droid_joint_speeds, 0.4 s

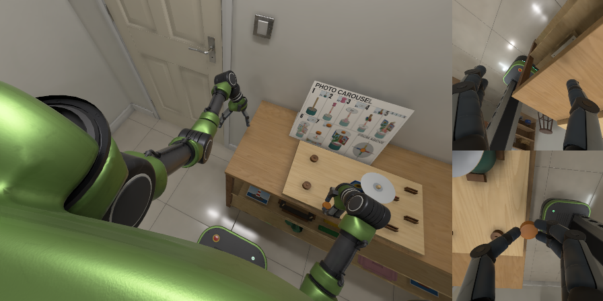R joints 10 -14 126 14 -74 161, 425 -254 121, 0 0 -100, -98 -18 0, 22, tips 0 -20 145, 12 19 146, -12 20 147. L joints 9 35 58 34 -92 121, 637 251 98, -30 -2 -95, 53 -84 -15, 126, tips 0 75 145, 12 -74 147, -12 -74 147. Torso joints 662. Base. Camera 92 30 870, 44 22 -87, 44 -90 0

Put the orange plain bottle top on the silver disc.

[0.16, 0.45, 0.13, 0.08, -0.58, 0.01, 0.95, 0.000, 0.007, -0.001, 0.000, -0.005, -0.002, 0.000, -0.005, -0.001, 0.00, 0.00, 0.00, 0.00, 0.00, 0.00, 0.00, 0.000, 0.000, 0.000, 0.000, 0.000, 0.000, 0.000, 0.000, 0.000, 0.000, 0.000, 0.000, 0.000]
